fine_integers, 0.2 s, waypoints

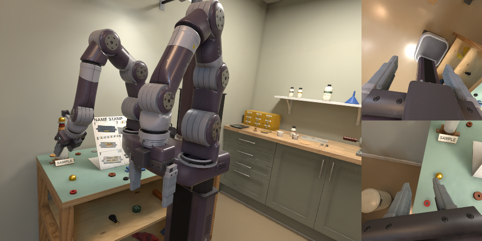R 322 -303 1049, 11 -63 -77, -94 -31 13, 45. L 275 233 1102, -1 0 -100, 20 -98 0, 94. Base. Camera 553 592 1363, -69 -70 -18, -72 69 10
32198,-30258,104866,21104,-14539,6492,4494,27466,23297,110207,-31250,-3098,167,9400,0,0,0

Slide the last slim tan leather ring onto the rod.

33275,-39735,104629,22449,-13686,5600,4494,27531,23233,110203,-31236,-3021,261,9400,71,-4,1
